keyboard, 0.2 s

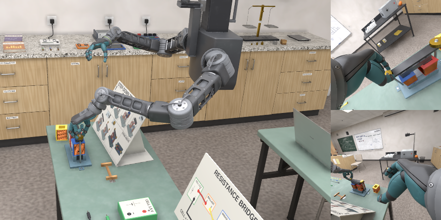R -324 677 2091, 11 69 -72, -89 -25 -38, 69, tips 15 5 124, 21 88 126, 4 89 125, -12 89 122. L -318 865 1545, -3 100 -2, 95 3 30, 16, tips 28 -30 123, 26 -62 126, 5 -60 124, -10 -41 57. Base. Camera 1024, 3 42 91, 100 -8 0

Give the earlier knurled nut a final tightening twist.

R> x1 L> e2 x15 thumb -2 0 0 middle 1 -1 1 ring 0 -1 -1
